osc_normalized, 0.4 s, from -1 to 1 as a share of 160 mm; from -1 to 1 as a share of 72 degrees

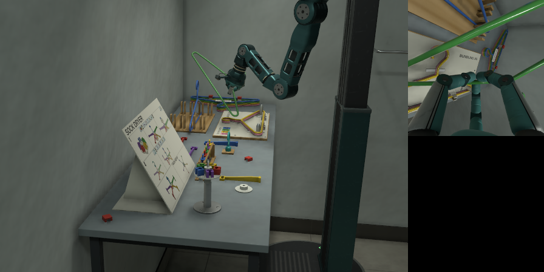R 405 -318 1021, 23 -70 -68, -26 -72 65, 7, tips 0 -10 150, 8 5 150, -15 8 153. Base. Camera 278 2037 1528, 10 -95 -30, -99 -11 1

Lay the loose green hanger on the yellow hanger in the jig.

[-0.075, -0.150, 0.068, -0.218, 0.164, 0.358, 1.00, 0.000, 0.000, 0.000, 0.000, 0.000, 0.000, 0.000, 0.000, 0.000, 0.000, 0.000, 0.000]
